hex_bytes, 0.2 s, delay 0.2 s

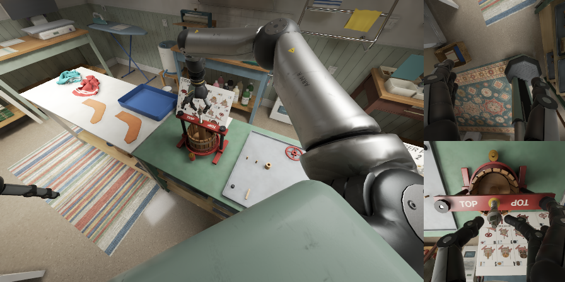R -63 480 567, 0 100 0, -91 0 41, 34, tips 0 -27 145, 23 89 139, 0 25 146, -23 89 139. L -496 379 71, -16 98 -13, 77 21 60, 126, tips 0 76 145, 23 -74 147, 0 -74 147, -23 -74 147. Base. Head -24 52. Camera 1596, 0 80 60, 100 0 0

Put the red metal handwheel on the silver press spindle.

7956797117F27F67BF75B8007A28088008307D680085E8088008137F98007FB8028008008000008008008008008008008008008008008008008037FE7FE800800
